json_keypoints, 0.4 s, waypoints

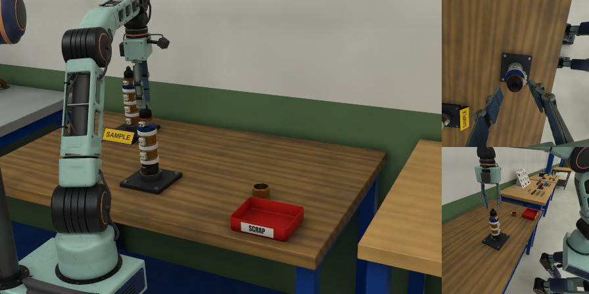R 547 163 271, 1 0 -100, -94 -34 -1, 58. Base. Camera -904 -821 818, 82 42 -38, 44 -90 -4
{"arm": {"points": [545.4, 163.2, 390.9, 583.1, 176.4, 271.2, 510.0, 149.6, 270.6]}, "base": [0.0, 0.0, 0.000]}

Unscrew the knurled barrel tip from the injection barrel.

{"arm": {"points": [548.1, 162.1, 358.7, 584.8, 175.0, 238.7, 511.8, 148.1, 238.7]}, "base": [0.1, -0.2, 0.000]}
